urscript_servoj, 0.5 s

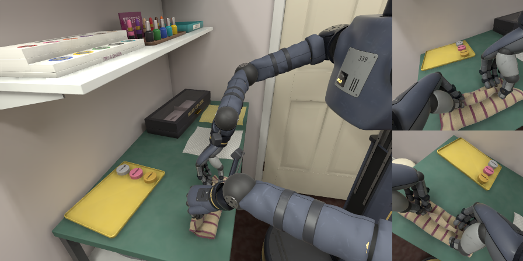R joints 71 6 -93 79 55 -71 94, 521 102 519, -30 27 -91, 92 -15 -35, 26, tips 15 26 124, 21 67 125, 4 67 125, -13 68 122, -28 69 109. L joints 42 54 -60 98 67 -40 30, 549 194 521, -9 -39 -91, -97 24 0, 0, tips 14 -39 126, 21 -51 126, 4 -50 126, -13 -47 121, -27 -49 110. Torso joints 729. Base. Camera 524 623 1021, 8 -86 -50, -100 -6 -6
servoj([1.2359, 0.1033, -1.6155, 1.3795, 0.9653, -1.2364, 1.6403]) # right
rq_move(187) # right
set_thumb([0.015, 0.026, 0.124]) # right
set_index([0.021, 0.067, 0.125]) # right
set_middle([0.004, 0.067, 0.125]) # right
set_ring([-0.013, 0.068, 0.122]) # right
set_little([-0.028, 0.069, 0.109]) # right
servoj([0.7284, 0.9438, -1.0408, 1.7032, 1.1661, -0.6933, 0.5217]) # left
rq_move(255) # left
set_thumb([0.014, -0.039, 0.126]) # left
set_index([0.021, -0.051, 0.126]) # left
set_middle([0.004, -0.050, 0.126]) # left
set_ring([-0.013, -0.047, 0.121]) # left
set_little([-0.027, -0.049, 0.110]) # left
set_torso([0.729])
set_base([0.000, 0.000, 0.0000])

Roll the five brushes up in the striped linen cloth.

servoj([1.2331, 0.0942, -1.6276, 1.4038, 0.9345, -1.2590, 1.6835]) # right
set_thumb([0.018, -0.068, 0.115]) # left
set_index([0.019, -0.036, 0.120]) # left
set_middle([0.005, -0.042, 0.122]) # left
set_ring([-0.013, -0.047, 0.122]) # left
set_little([-0.028, -0.050, 0.110]) # left
set_base([0.000, 0.000, 0.0001])
